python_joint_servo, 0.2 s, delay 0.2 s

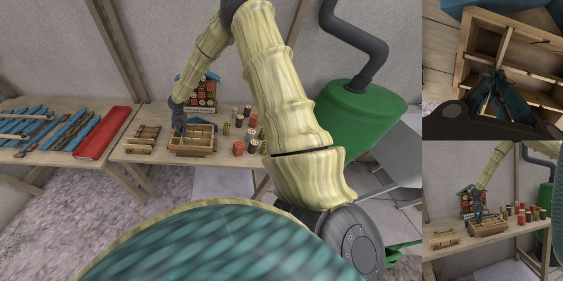R joints 123 12 21 99 -44 -35 70, 761 -145 80, 0 0 -100, -50 -87 0, 5. Torso joints 712. Head -26 49. Camera 120 -35 736, 58 -29 -76, -44 -90 0
arm.servo_j([2.147, 0.211, 0.358, 1.727, -0.770, -0.608, 1.222])
arm.gripper.move(0.005)
torso.move(0.712)
head.move(-0.455, 0.863)

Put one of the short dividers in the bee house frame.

arm.servo_j([2.131, 0.205, 0.352, 1.720, -0.773, -0.592, 1.222])
arm.gripper.move(0.000)
head.move(-0.453, 0.863)
